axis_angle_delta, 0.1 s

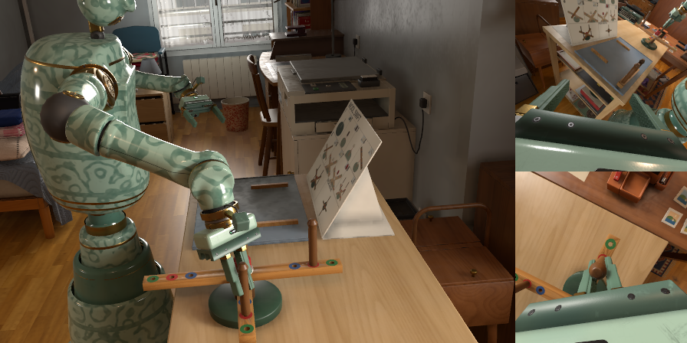R 367 -719 933, 19 -25 -95, -82 -57 -1, 16. L 355 307 947, 41 -78 -47, -85 -51 11, 110. Base. Camera 320 -1533 1486, 10 92 -38, 99 -13 -6

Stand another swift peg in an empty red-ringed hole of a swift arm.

right position: 0.0 0.0 -0.1; gripper: 0.0
left position: 0.0 0.0 0.0
base: 0.0 0.0 0.0
